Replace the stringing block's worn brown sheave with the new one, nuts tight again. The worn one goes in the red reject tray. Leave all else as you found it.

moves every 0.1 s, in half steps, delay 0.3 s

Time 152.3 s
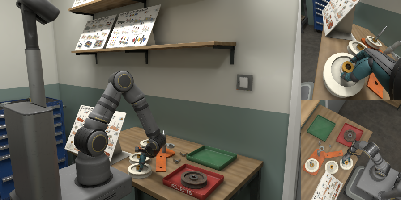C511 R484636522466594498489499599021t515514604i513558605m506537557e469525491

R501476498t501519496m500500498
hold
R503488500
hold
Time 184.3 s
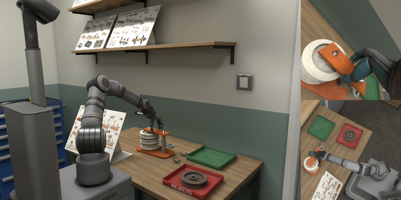C511 R506610587504600500569497572047t513508605i518568605m503568605e442532511

hold
R501500498t500510499i500494499m500496499
Rt501500500i500499500m500499500
Rt500499500i500501500m500501500
R501500498t500499500i500502500m500502500
Rt500499500i500502500m500503500
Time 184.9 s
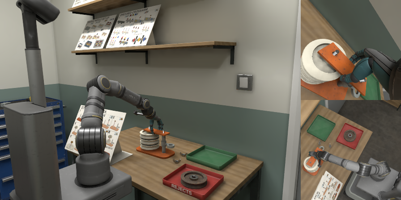C511 R506610587504600500570497572048t513508605i518568605m503568605e442532512

Rt500498500i500503500m500503500
Rt500493500i500507500m500507500
Rt500495500
hold
Rt499500500
hold
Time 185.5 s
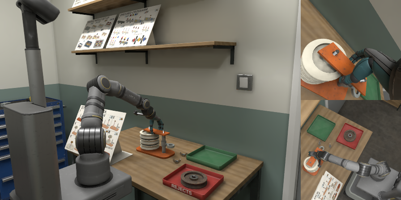C511 R506610587504600500570497572059t513503605i518574605m503574606e442532512

hold
R501492498
R501480498e491498498
R504460498
R504436498500498500500
R520420491499492502500
R550416477499486502500
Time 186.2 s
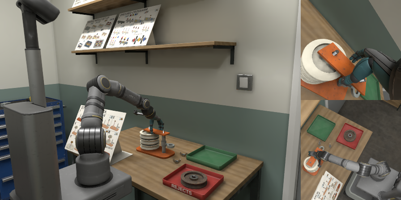C511 R506609587504600500570497572063t513501605i518577605m503577605e441532511

R584432461500482503500
R610456449500480503500
R621496445500478503500
R617536446500478503500
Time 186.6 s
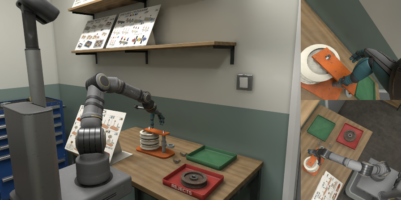C511 R509599586504600500567497574063t513501605i518577605m503577605e442529508

R606574450500476503500
R590602458500476503500
R576616465500478503500e590550504
R564618470500480503500e584556505
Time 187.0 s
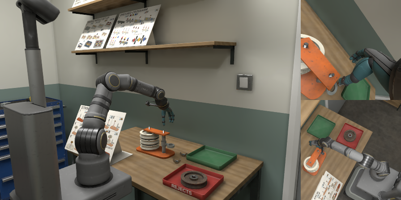C511 R525596578503600500559499581063t512501605i518577605m503577605e455528505

R554610475500482503500e576556503
R545596477502484501500e567552498
R535576483502486501500
R527558486502490501500
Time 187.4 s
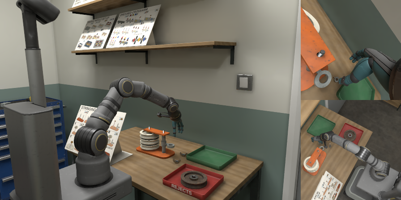C511 R538612573501600499549500587063t512501605i518577605m503577605e470535505

R518536491
R509520495
hold
hold
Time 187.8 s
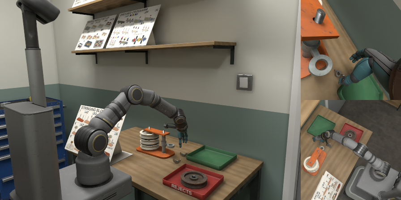C511 R544625570500600500542500591063t512501605i518577605m503577605e479542505

hold
hold
hold
R498510499t500502500i500496500m500497500
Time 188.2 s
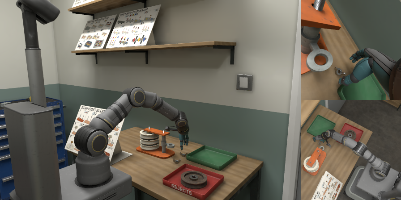C511 R545628569500600500541500591063t512501605i518577605m503577605e480544505

R498522499t500508500i500490500m500492500
R498540499t500511500i500487500m500488500
R500550500t500511500i500489500m500488500
R501554498t500509500i500495500m500495500
R501550498t500503500i500497501m500496500
R501540498t500503500i500499500
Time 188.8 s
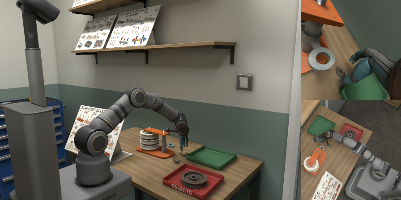C511 R545631569500600500541500591049t513507605i518568605m503570606e481545505

R500530500i500498500
Rt501508499i500494499m500496499
Rt500501500i501500500m500499500
Ri500501500
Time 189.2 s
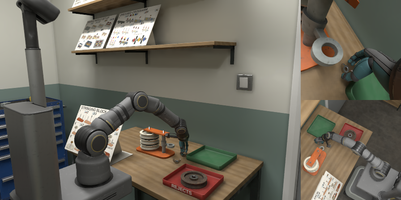C511 R545638569500600500541500591036t513514605i518563606m503563606e484549505

R500500500
Rm500501500
hold
Rm500502500
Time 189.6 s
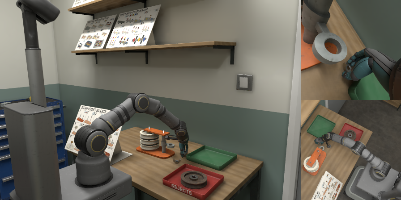C511 R545641569500600500541500591030t513518605i518561605m503561605e485550506

Rm500501500
R500502500
hold
Rt500498500
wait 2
Rt500505500i500495500m500495500
hold
Rm500495500
Rt500506500i500495500m500495500
Rt500506500i500495500m500495500
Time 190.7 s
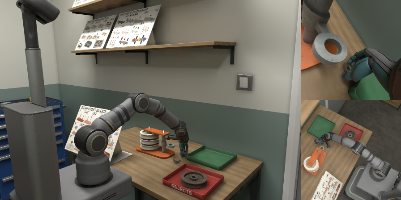C511 R545641569500600500541500591030t512517605i518560605m503560605e484550506

Rm500495500
Rt500507500i500495500m500495500
Rt500507499i500495500m500495500
Rt500506499i500495500m500495500
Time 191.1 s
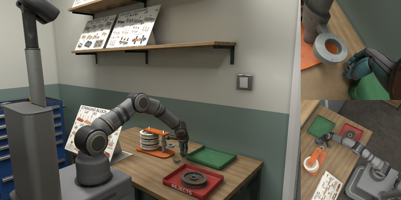C511 R545640569500600500541500591020t512521605i518554605m503554605e484550506

Rt501506498i500498499m500499499
Rt501511497i500496498m500498498
Rt502517495i500493497m500497498
R500498500t502518495i499492497m500495498
R500486500t501516495i499492497
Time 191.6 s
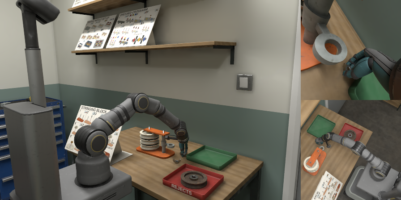C511 R545640569500600500541500591016t512522605i518550606m503550606e484550506

R500470500500496500500t501515496
R500448500500492500500t500511497i500494498m501496498
R495426503500486500500
R488404505500478500500
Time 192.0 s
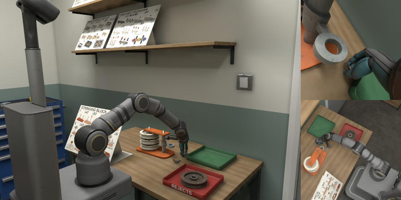C511 R545640569500600500541500591014t513525605i518550605m503551605e484550506

R477386512500472500500m500495498
R468370517500468500500
R453364526500464500500
R439366533500462500500t501513497i499493498m500494498
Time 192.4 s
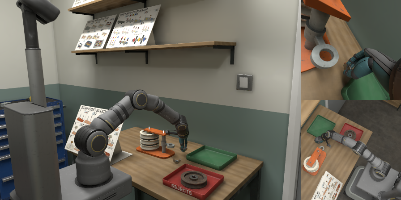C511 R544633570500600500537500593014t513525605i518551605m504552605e482546504

R419384544499462502500t501514496i499492497e457464501
R400408555499462502500t501515496i499491497
R382438564499462502500
R372466570500460500500t501512497i500493498
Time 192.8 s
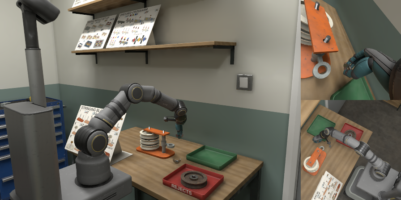C511 R538611573500600500518500598014t512525605i518551605m503552605e478538502

R369484570500462500500t501510497i500494498m501495498
R372496570500462500500
R382500564502466501500
R397502555502470501500
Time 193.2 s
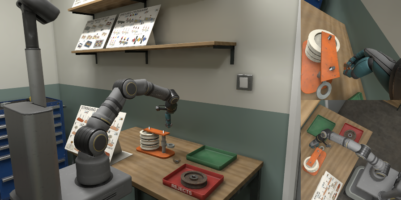C511 R522600582500600500498500600014t512525605i517551605m503551605e471534503

R420508543502478501500
R444512529500484500500
R468514517
hold
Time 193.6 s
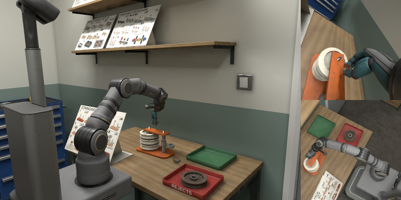C511 R503599593500600500479500598014t513524605i518551605m504551605e467534506

hold
hold
hold
hold
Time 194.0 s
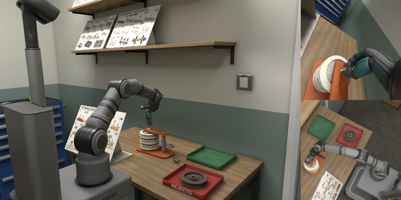C511 R496601597500600500472500596014t513524605i518551605m504551605e465535508

hold
hold
R504498498
hold
hold
R501498498
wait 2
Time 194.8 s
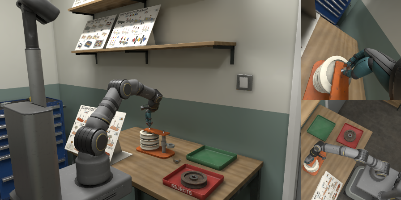C511 R496601597500600500472500596014t513524605i518550605m504551605e465535508

R498498499
R497500500
R497504500
R500508500
R501512498
R501514498
R501516498
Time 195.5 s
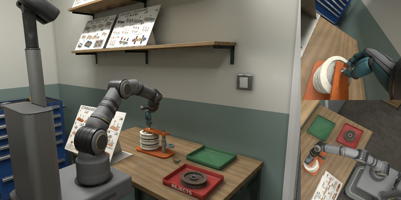C511 R495602597500600500472500596014t513524605i518550605m504551605e465535508

R501516498
R501512498
hold
hold
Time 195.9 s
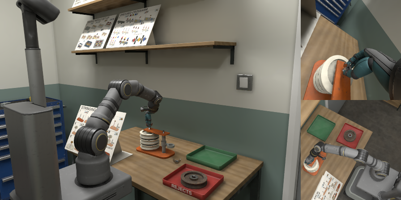C511 R495604597500600500472500596014t513524605i518550605m504551605e465536509

hold
hold
Rt500506499i500497499m500497499
Rt500501500i500500501m500499500
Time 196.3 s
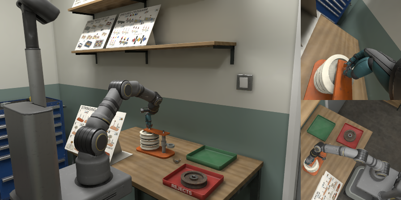C511 R496605597500600500472500596016t512523605i518551606m503552606e466536509

Rt500499500i500501500m500501500
Rt500499500i500502500m500502500
Rt500498500i500502500m500503500
Rt500497500i500503500m500503500
Rt500492500i500509500m500509500
Rt500495500
Ri500507500
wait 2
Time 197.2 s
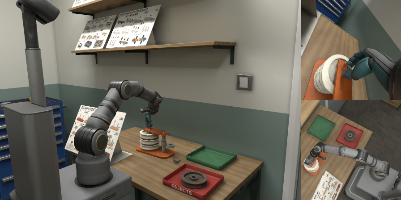C511 R496605597500600500472500596027t512518605i518557605m503558606e466536509

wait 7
R501492498
R501480498
R501460498
R503436497500504500500
R511416483500508500500
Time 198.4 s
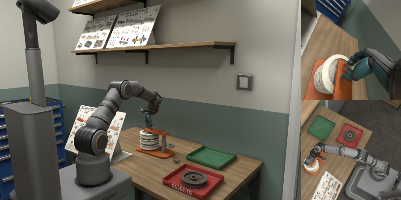C511 R496605597500600500472500596033t512516605i518562605m503562606e466536509

R529404462500516500500
R551412433499520502500
R568434408499524502500e489454444
R581462393499524502500e493458442
